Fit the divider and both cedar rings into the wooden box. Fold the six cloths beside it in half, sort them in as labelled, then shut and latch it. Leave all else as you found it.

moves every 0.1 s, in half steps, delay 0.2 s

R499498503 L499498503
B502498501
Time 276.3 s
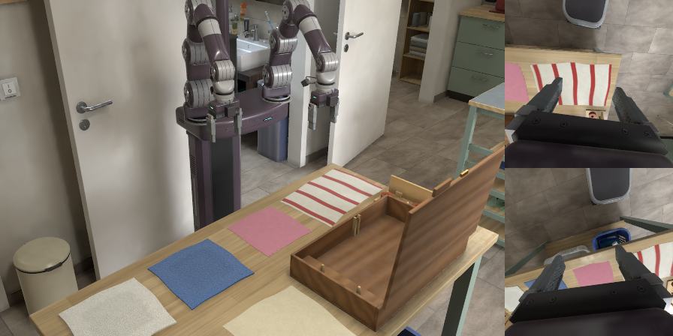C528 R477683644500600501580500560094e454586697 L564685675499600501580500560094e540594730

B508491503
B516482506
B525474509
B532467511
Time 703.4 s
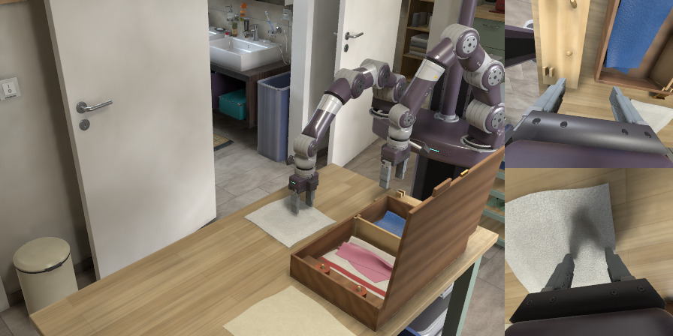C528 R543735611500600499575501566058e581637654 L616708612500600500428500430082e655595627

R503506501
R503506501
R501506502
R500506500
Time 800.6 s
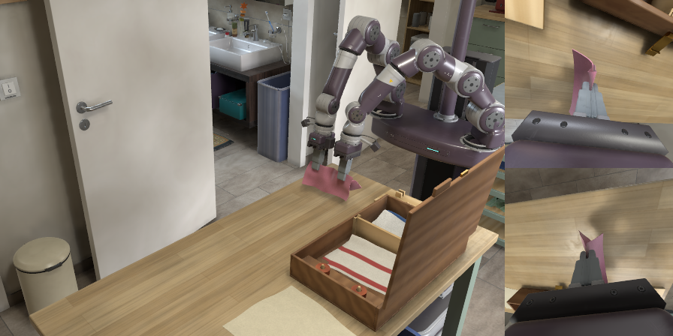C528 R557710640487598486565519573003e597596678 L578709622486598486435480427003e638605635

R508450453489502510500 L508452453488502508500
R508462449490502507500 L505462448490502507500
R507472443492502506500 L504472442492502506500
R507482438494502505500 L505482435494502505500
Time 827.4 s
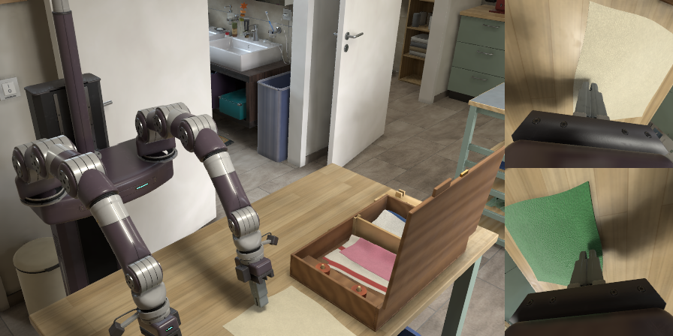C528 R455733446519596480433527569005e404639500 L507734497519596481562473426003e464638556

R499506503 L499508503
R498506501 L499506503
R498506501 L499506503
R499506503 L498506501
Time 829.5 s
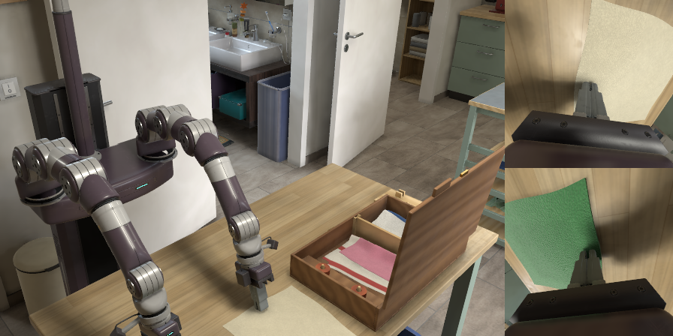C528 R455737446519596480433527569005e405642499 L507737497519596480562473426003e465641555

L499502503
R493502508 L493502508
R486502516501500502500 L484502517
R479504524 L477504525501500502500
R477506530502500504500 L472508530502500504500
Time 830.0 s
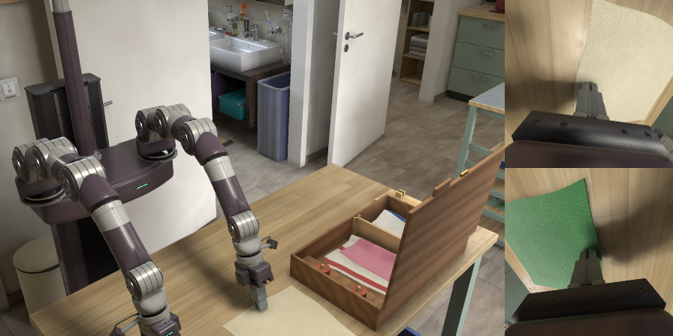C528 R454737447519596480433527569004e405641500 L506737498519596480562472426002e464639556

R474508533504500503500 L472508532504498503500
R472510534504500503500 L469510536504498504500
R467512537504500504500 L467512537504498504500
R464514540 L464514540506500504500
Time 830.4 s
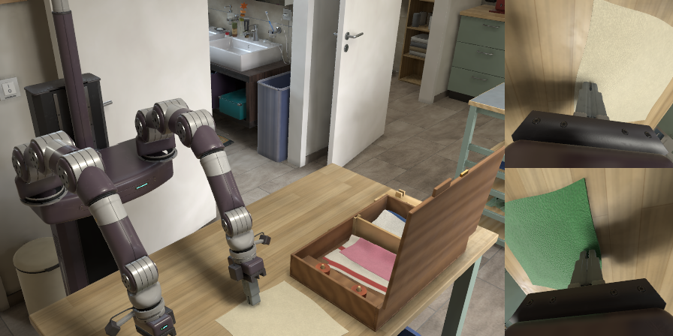C528 R450737452518597481433526570004e403635502 L500737503518597481563474427002e463634557

R464514543505500506500 L461514542506500504500
R463516546507500505500 L458516546507498505500
R461516547507500505500 L457516549
R457516549507500505500 L456516549507500505500
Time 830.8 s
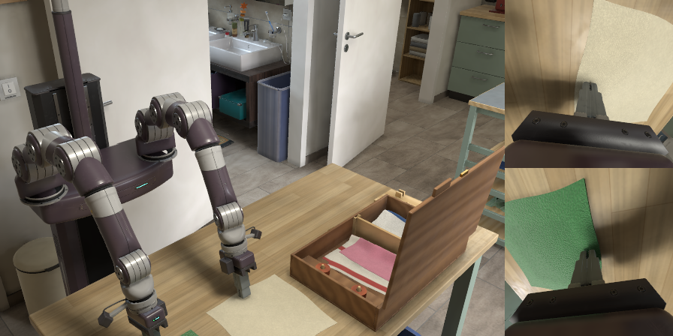C528 R444737459516597483432524570003e402630504 L493737511516597483564476427001e460628559

R456516551508500507500 L454518550507500505500
R455518552 L452518551507498505500
R455518552505500506500 L451518554508498507500
R454516555508500507500 L451518554508498507500
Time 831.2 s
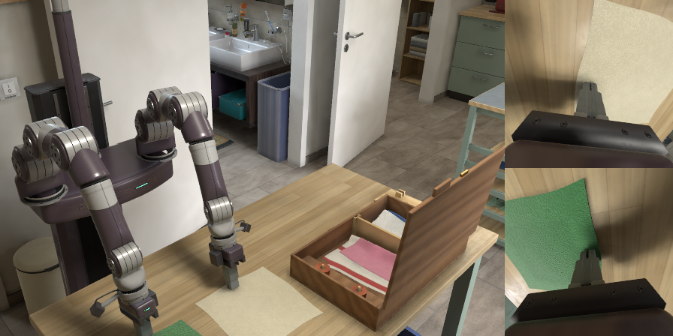C528 R436737468514598485432520570003e400624506 L485737519514598485565479427001e457623561

R454516555508500507500 L451516554507498505500
R456516554508500507500 L451516554507498505500
R454516555 L453516553507500505500
R454514555507500505500 L454514555507500505500
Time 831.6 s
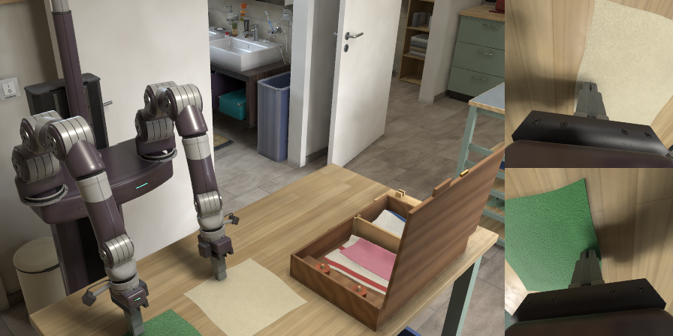C528 R428737478511599488431516571003e398620509 L476737529511599488566483427001e454618563

R455514552508500507500 L453514553505498506500
R456514551 L452514551505498506500
R458512550505500506500 L454512550507498505500
R458510550505500506500 L456510549507498505500
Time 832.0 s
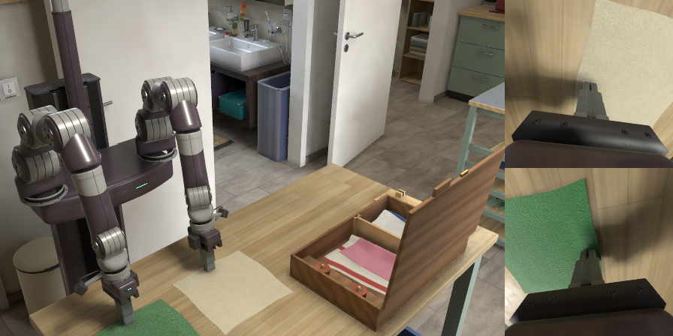C528 R420737487509599491431513571003e396616512 L467737538509599490567487427001e451615566

R459510548507500505500 L458510546505498506500
R460510545 L460510545
R464508543504500504500 L463508541504500504500
R465508542504500504500 L463508541504498504500
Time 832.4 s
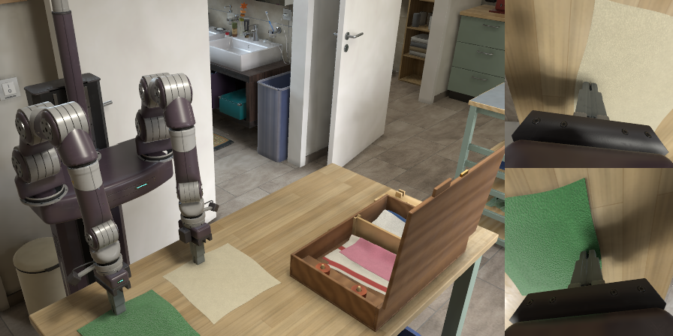C528 R413737495506600494431509571003e394613514 L459737547506600493568491428002e447613568

R469506536504500504500 L467506537504498504500
R472506532504500504500 L470506533
R473506531 L472506530502500504500
R477506530504500503500 L474504529
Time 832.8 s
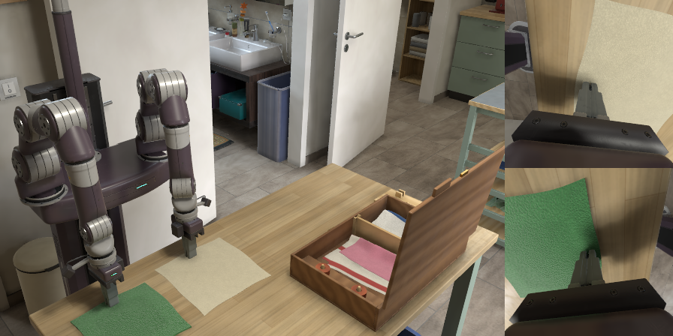C528 R407737502504600496430506571004e393612516 L453737553504600496569494428002e444612571

R483506520 L483504520
L492504511503498501500
hold
hold
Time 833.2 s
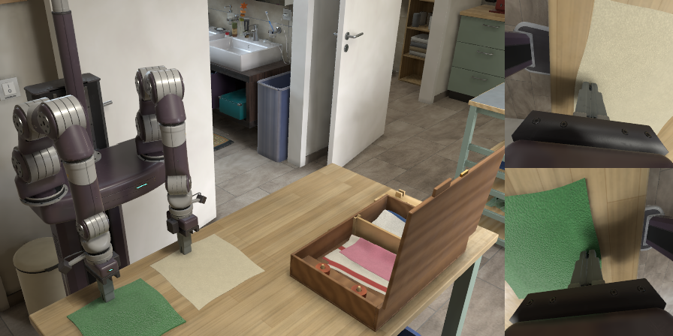C528 R404737505503600497430505571004e392611517 L450737557503600497569495428003e442612572

hold
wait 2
Le496508511
R496502506502502504500e504506496 L501500502e496506518
R501490506505502506500 L505490502504500503500e502498517
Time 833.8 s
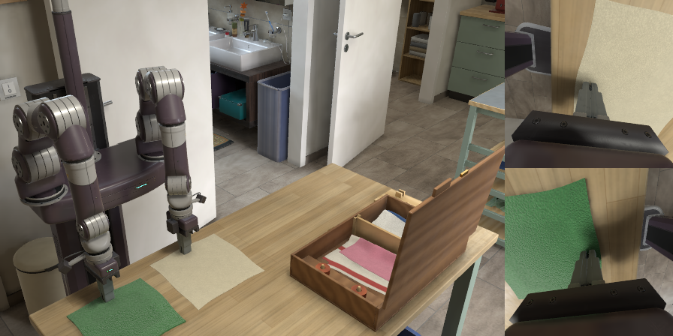C528 R404737505503600497430504571004e392611517 L450737557503600497570496428002e443612572

R507480505506502508500 L513480503505500506500
R523476502 L525474501
R533478499 L537476502
R540478500 L547478501
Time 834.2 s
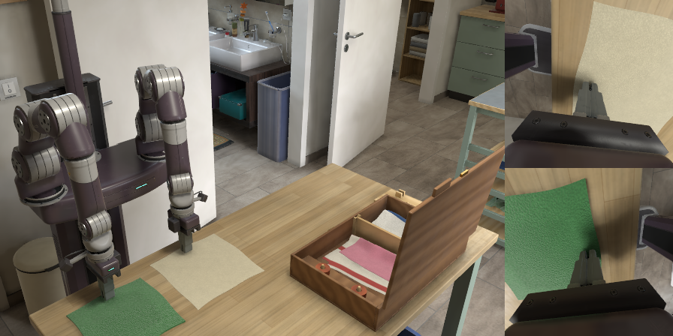C528 R405735506499600500431499572005e393609518 L452735557500600500570500428003e444610575

R544480498 L552482501500500500500
R546484497 L554486500
R547490496502500499500 L554490500
R547496499 L554494500
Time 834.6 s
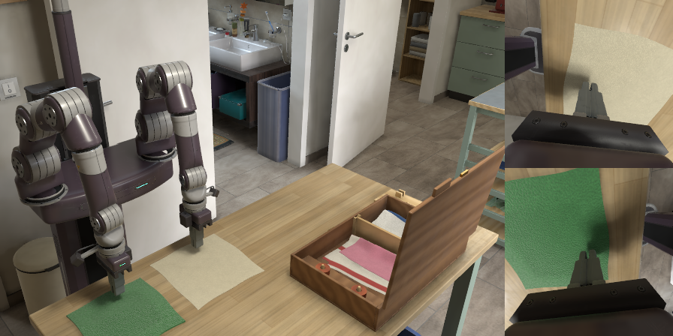C528 R414731505499600500431499572005e396608521 L462731557499600499569500428003e449608579

R547500499 L552498501
R546504497 L552504501
R546506497 L554506500
R546506497 L552508501
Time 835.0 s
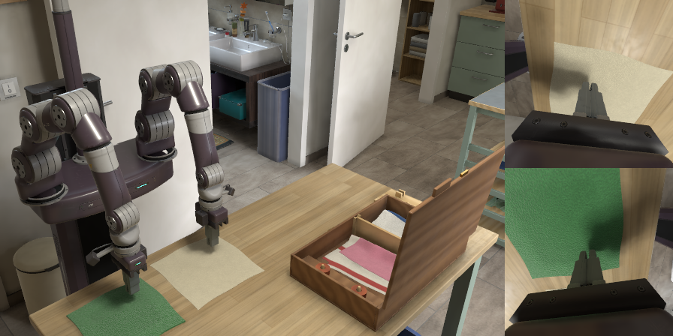C528 R424730504499600501431498572005e400610522 L473730556499600499569500428003e456610580

R539506498 L546506502
R522504500 L526502503
hold
hold
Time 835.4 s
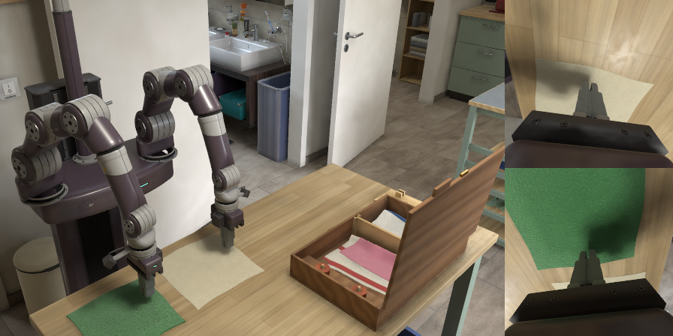C528 R433732503498600501431498572005e404614522 L484732556499600499570500428003e461612580

R496498500
hold
hold
R499500498 L499500498
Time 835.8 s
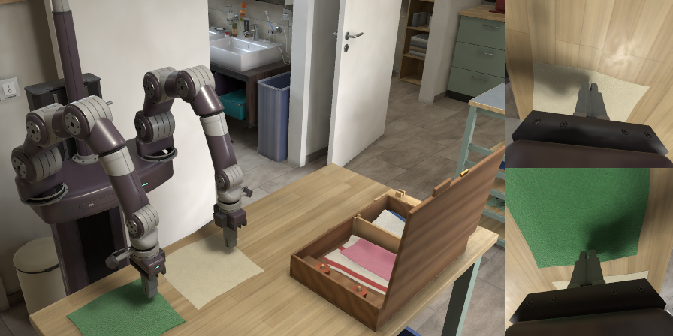C528 R433732503499600501431499572005e404614522 L484731556500600499570500428003e461612580

R499500498 L498500496
hold
hold
hold
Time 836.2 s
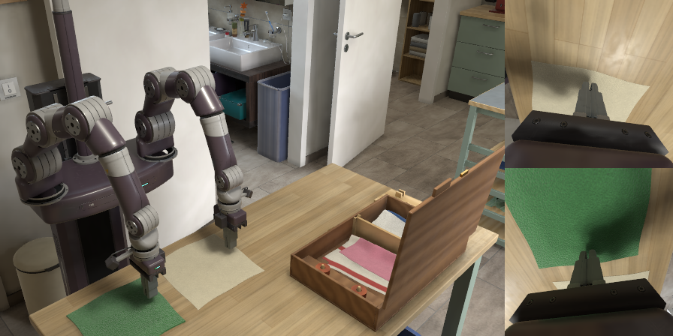C528 R434732503499600501431499572005e404614522 L484732556500600499570500428003e461613580

R499510503499498498500 L500510504502500499500
R501520502498498496500 L499520507
R501516502 L498516505
hold
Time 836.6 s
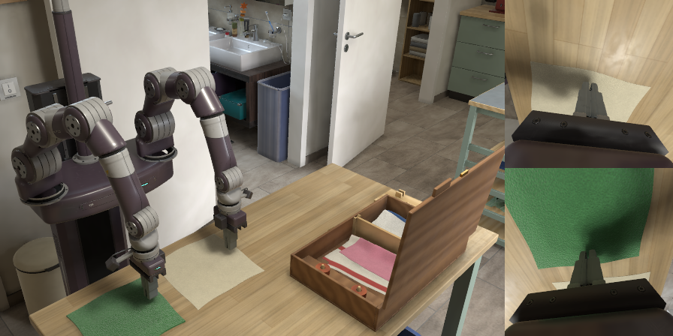C528 R434734503500600500430500572005e405615522 L484734556500600500569500428003e462614579

L498500501
L498498501
hold
hold
